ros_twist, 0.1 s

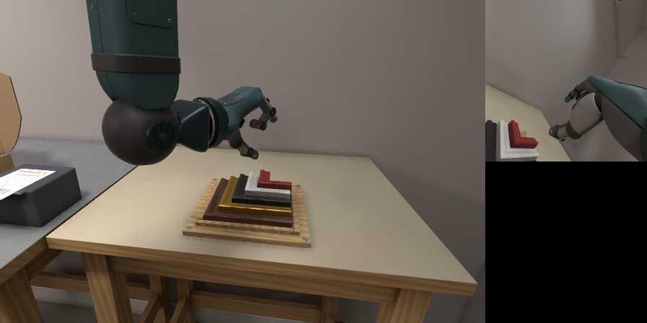R 546 -197 168, 68 -30 -67, 61 -27 74, 39, tips 15 10 124, 15 84 126, 6 44 74. Camera 98 -302 296, 89 28 -36, 31 -95 2

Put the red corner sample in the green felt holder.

finished: true
